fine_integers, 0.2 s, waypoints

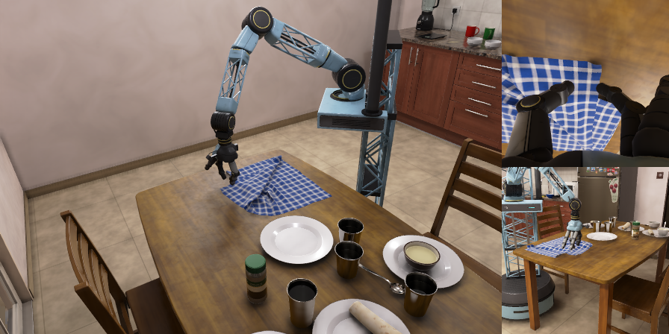R 545 460 73, 1 1 -100, 82 -57 0, 40, tips 0 -33 176, 30 125 157, 0 31 178, -30 125 157. Camera 0 1835 968, 26 -83 -50, -96 -27 -5
54474,46010,7298,-27830,-14484,-150,3977,0,-3256,17608,3034,12515,15654,0,3052,17829,-3034,12505,15670

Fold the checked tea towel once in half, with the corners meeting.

54847,45606,7051,-28017,-14140,-148,4088,0,-3292,17564,3034,12508,15661,0,3073,17837,-3034,12509,15687
